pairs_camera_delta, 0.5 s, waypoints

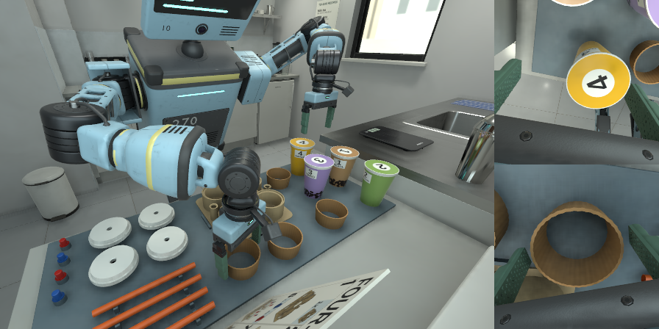R -14 196 483, -1 88 48, -61 38 -70, 104. L 245 -132 777, 0 88 47, -84 25 -47, 110. Base. Camera 446, 1 -88 -48

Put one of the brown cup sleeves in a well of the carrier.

R: rotation rx=+0.1 ry=+0.2 rz=+0.4 grip=-29 | L: position x=+0 y=+0 z=-1 | base forward=+0 left=-1 turn_left=+0.0
